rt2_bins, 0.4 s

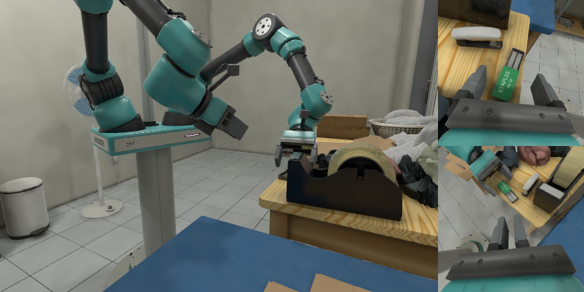R 682 -94 891, 24 78 -57, 95 -30 -1, 14. L 708 104 781, 35 -74 -57, -91 -41 -1, 84. Camera 1101 -493 979, -76 62 -21, 63 77 -1

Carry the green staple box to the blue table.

0 128 128 128 128 128 128 217 129 127 124 128 128 128 27
